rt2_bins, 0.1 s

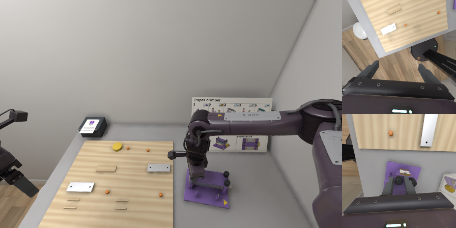R 435 -223 117, 0 0 -100, 98 -22 0, 28. L 453 271 351, 0 0 -100, -71 -70 1, 110. Base. Camera 137 -27 737, 73 -25 -64, -32 -95 0

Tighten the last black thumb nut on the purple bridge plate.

0 128 128 128 129 129 172 190 128 128 128 128 128 128 0 128 128 128
